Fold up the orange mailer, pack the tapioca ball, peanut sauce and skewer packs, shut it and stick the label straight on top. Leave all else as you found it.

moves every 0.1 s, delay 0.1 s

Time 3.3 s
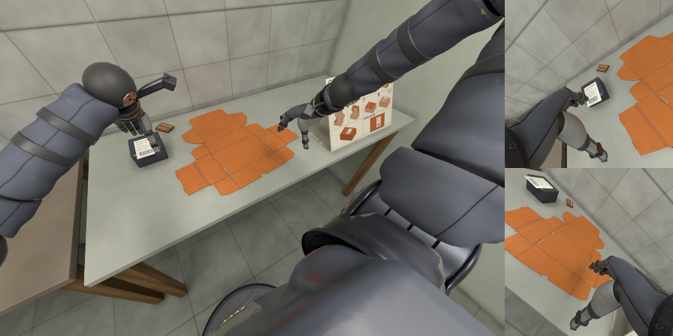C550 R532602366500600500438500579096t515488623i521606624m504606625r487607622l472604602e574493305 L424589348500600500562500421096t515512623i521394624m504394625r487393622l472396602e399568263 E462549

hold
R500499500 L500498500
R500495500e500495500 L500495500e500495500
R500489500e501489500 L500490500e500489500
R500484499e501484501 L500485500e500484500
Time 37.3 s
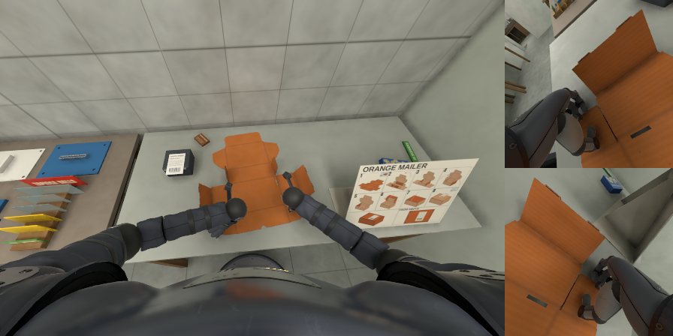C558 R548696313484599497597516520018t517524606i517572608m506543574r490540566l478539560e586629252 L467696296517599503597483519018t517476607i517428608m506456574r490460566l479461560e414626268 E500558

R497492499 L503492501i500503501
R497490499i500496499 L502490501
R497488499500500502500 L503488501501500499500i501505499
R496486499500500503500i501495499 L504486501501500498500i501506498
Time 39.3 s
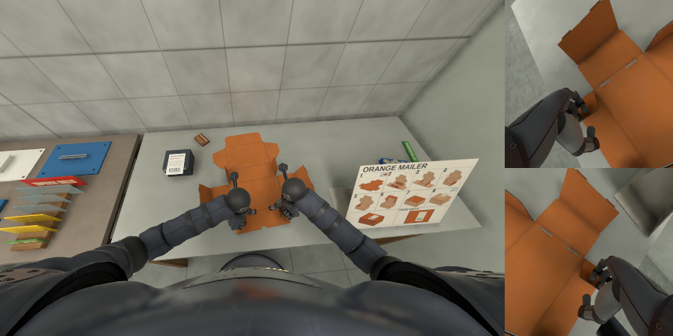C558 R520683307442581489579559516018t517524606i517570609m506543574r490540566l478539560e581631248 L494683302559580511579440516017t517476607i517430609m506456574r490460566l479461560e420631258 E500558

R491518498498500507500 L508518501502499493500e508507480
R495518499499500505500 L505518501501499495500i500499499e508506480
R498516499500500503500 L502516500501500497500e508505485
R500513500 L501513500e506503490
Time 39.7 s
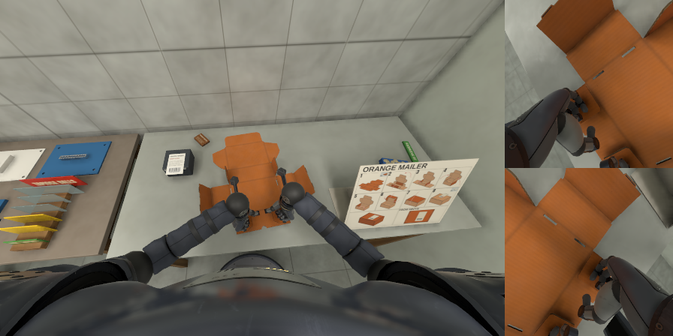C558 R518690307436576487574565515017t517524606i517568607m506543574r490540566l478539560e580632246 L497690302564575513574434515016t517476607i517432606m506456574r490460566l479461560e423634251 E500558

R499509500 L501510500e504502495
R498507500 L502507501499500500500i499496503
R499497500499500498500 L501497501498500502500i498494504
R502486501500500496500i499506503 L498486500498500504500i498493505
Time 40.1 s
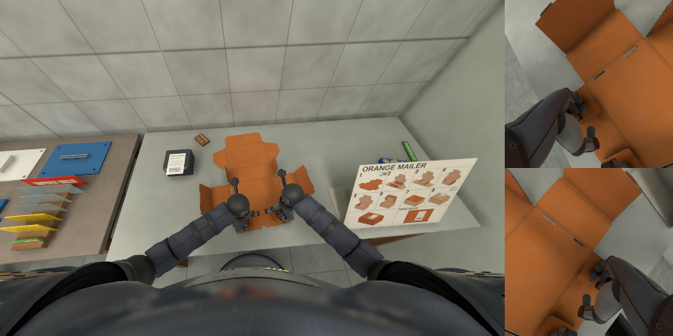C558 R518690307438578488576563515017t517524606i517568607m506543574r490540566l478539560e580632247 L497690302562578512576437516016t517476607i517432607m506456574r490460566l479461560e425634251 E500558

R513476504501500492500i499504502 L488476498498500508500
R523472504502500489500 L477473495498500511500
R533479505503500487500i499500500e517491509 L467480493498500513500e485495506
R537489507503500487500i500498499e519490508 L463487493498501513500i500502499
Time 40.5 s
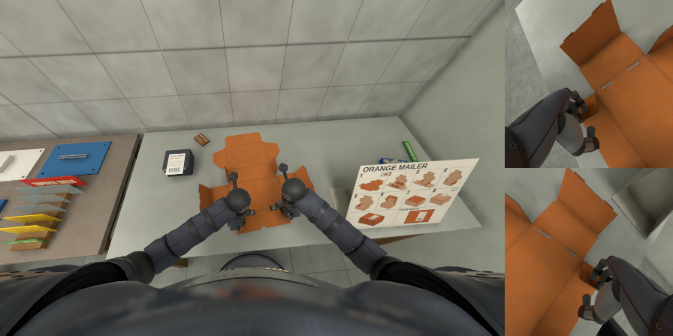C558 R528680309451587491585550517019t517524606i516572609m506543574r490540566l478539560e584630250 L487681300549586510585450517018t517476607i516428610m506456574r490460566l479461560e422633253 E500558

R526501500502500488500 L475486499498507511500i500502498
R512510491502500488500 L491483505499513508500
R505514486502500488500 L500481508499516507500i500501499e494488535
R503513487502500490500 L501482507499515506500e486477551
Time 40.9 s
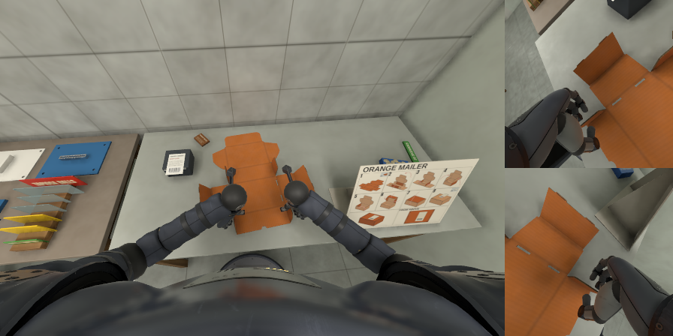C558 R536683306468594494593533518018t517524606i517570608m506543574r490540566l478539560e586629249 L480674301538593502592462503018t517476607i517430608m506456574r490460566l479461560e418629261 E500558

R502508493501500494500 L499489505499509504500e488480538
hold
L500500500
hold
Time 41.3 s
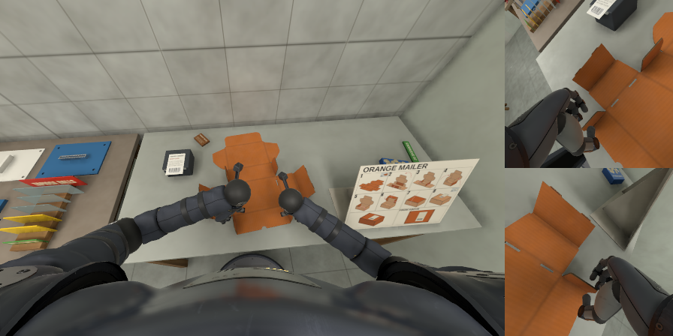C558 R537685304473596495594528519018t517524606i517570608m506543574r490540566l478539560e586629248 L480671302534594498594466496017t517476607i517430608m506456574r490460566l479461560e415624271 E500558

L500499500501501500500t500505500i500496500
L501499506502508501500t498512505i498488506
L502499512502515501500t498516512i498484513
L502498514503518501500t498513512
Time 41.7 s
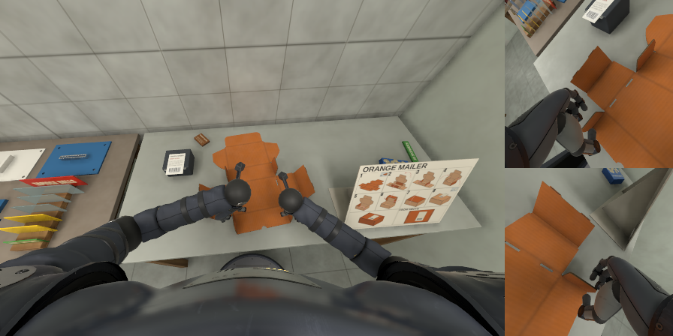C558 R537685304473596495594528519018t517524606i517570608m506543574r490540566l478539560e586629248 L480671304533594496593467484033t515486612i515419615m506456574r490460566l479461560e415623273 E500558

L502497514504519501500t498507507
L502497514503519501500t500502502i500499501
L502498514503518501500e494488515
L502498514504518501500
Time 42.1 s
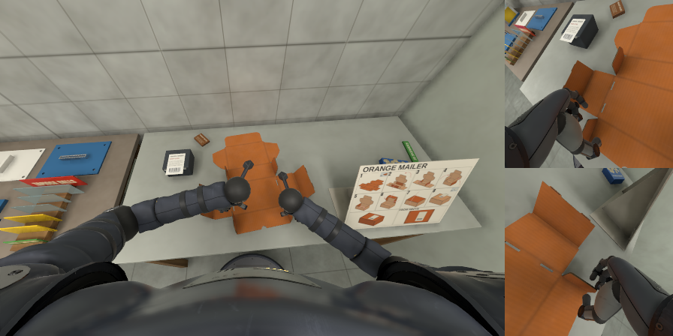C558 R537685304473596495594528519018t517524606i517570608m506543574r490540566l478539560e586629248 L481669310530595492585470457043t515493619i515413621m506456574r490460566l479461560e412618280 E500558

L502498513504518502500
L502498512503518502500
L503499512503518501500
L503501512503519501500
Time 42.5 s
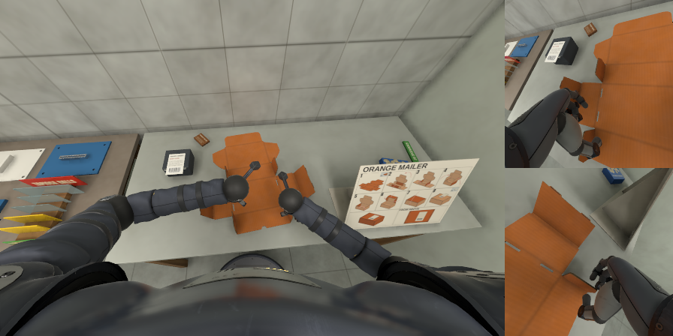C558 R537685304473596495594528519018t517524606i517570608m506543574r490540566l478539560e585629248 L482669316525596489570474434043t515493619i515413620m506456574r490460566l479461560e410614284 E500558

L504502511504519501500
L504503510504518501500e494490508
L504503509503518501500e495490508
L505504509503518501500e495491506
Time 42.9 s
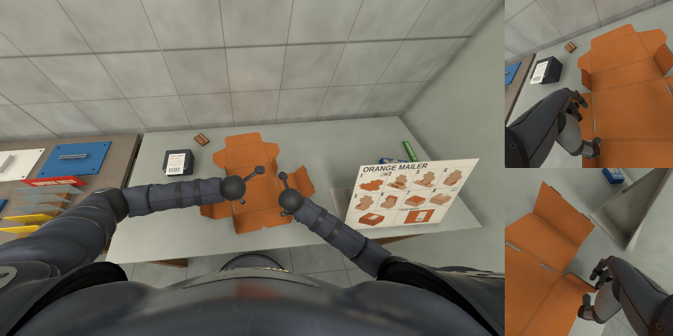C558 R537685304473596494594528519018t517524606i517570608m506543574r490540566l478539560e586629248 L484670320519597488549479415043t515493619i515413620m506456574r490460566l479461560e408610287 E500558

L505506507503518501500
L505507506504518501500
L506508506504518501500
L506508506503518501500
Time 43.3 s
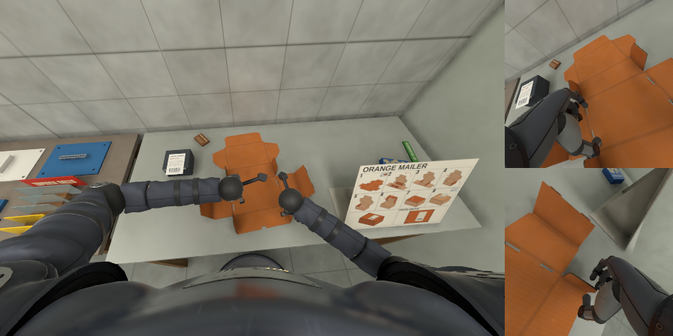C558 R537685304473596495594528519018t517524606i517570608m506543574r490540566l478539560e586629248 L486673324514598488523485404043t515493619i515413620m506456574r490460566l479461560e407607289 E500558

L507509505503519501500
L507510504503518501500e499494505
L507511504504518501500e500494506
L507511504504518501500
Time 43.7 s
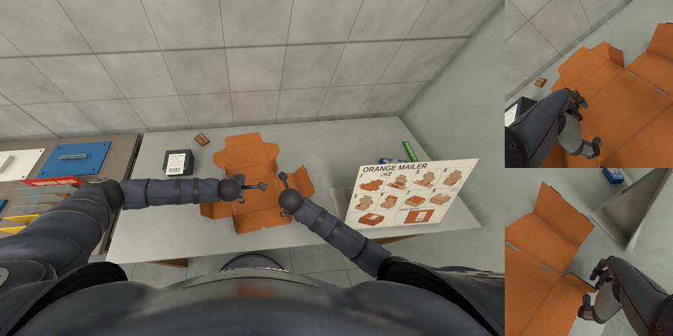C558 R537685304473596494594528519018t517524606i517570608m506543574r490540566l478539560e586629248 L489678326509599490495490401043t515493619i515413620m506456574r490460566l479461560e406605291 E500558

L507511503503518501500
L507510504503518501500
L507510504503519501500
L507511503504519501500
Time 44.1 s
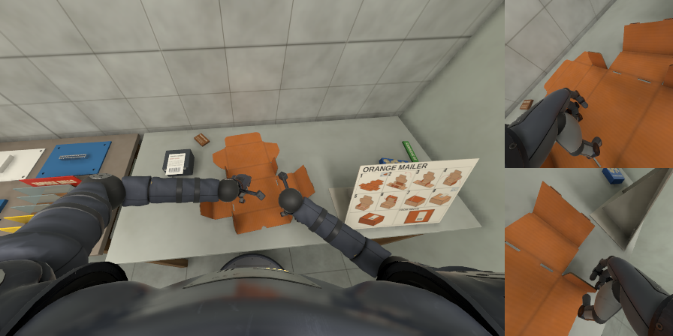C558 R537685304473596494594528519018t517524606i517570608m506543574r490540566l478539560e586629248 L492682327504600492468494406043t515493619i515413620m506456574r490460566l479461560e407604293 E500558

Rt500504500i500496500 L507511503504518501500e505494508
R500500499i501495500 L508511504503518501500
R500501499500499500500i501495500 L508511504503518501500
Rt501502500i501495500 L506511503503517501500
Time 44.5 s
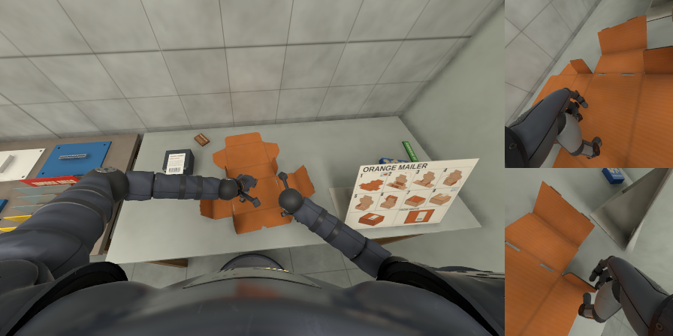C558 R537685304473596494594528519012t517528606i518565608m506543574r490540566l478539560e586629248 L495688329501600497442498418043t515493619i515413620m506456574r490460566l479461560e410601296 E500558

Rt500502500i500495500 L505511502503514501500
Rt500502500i500495500 L503512501502508500500
Rt500503500i501495500 L501513500500503500500
Rt500503500i501495500 L500514499
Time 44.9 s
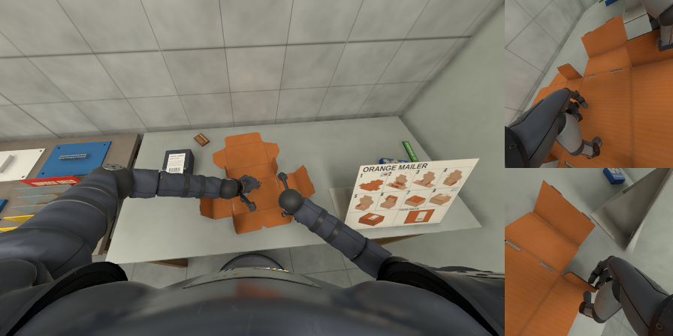C558 R537686304473596494594528520007t517530607i518560608m506543574r490540566l478539560e586629248 L496693330500600500432500427043t515493619i515413620m506456574r490460566l479461560e413602297 E500558

Rt500504500i500495500 L500512500
R500500500t500504500i500495500 L499512499
R500500502t500504500i500495500
R499498506t500503500i501495499 L498512499t501499501i501497501
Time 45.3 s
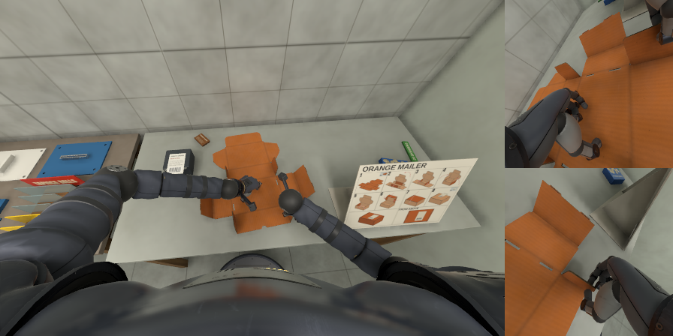C558 R537685304473596495594528520000t517535607i519554609m506543574r490540566l478539560e586629249 L497694331500600500432500427043t514494619i514415620m506456574r490460566l479461560e414603298 E500558

R499494509t500503500 Li502497501
R498492512t501500498 Lt502498501
R497491515t501504496i501495496m500500498r500500498l501500498 Li502496501
R496491519t501508494i501492494m500500497r500500497
